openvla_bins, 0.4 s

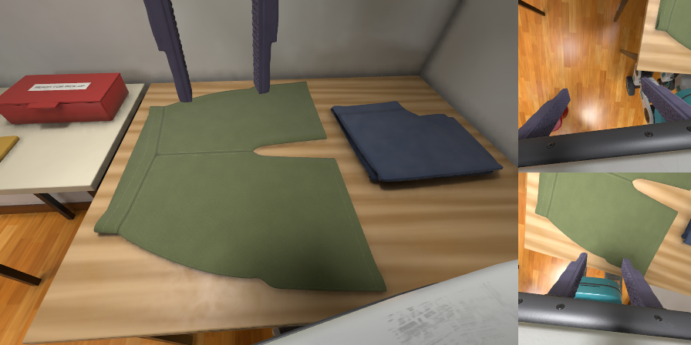R -34 -87 210, 1 70 72, 97 -17 15, 62. L -458 37 83, 0 64 77, 96 -21 18, 128. Base. Head -16 50. Camera 1160, 0 -64 -77

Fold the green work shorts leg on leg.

168 149 146 117 135 132 123 128 128 128 128 128 128 255 128 128 128 128 128
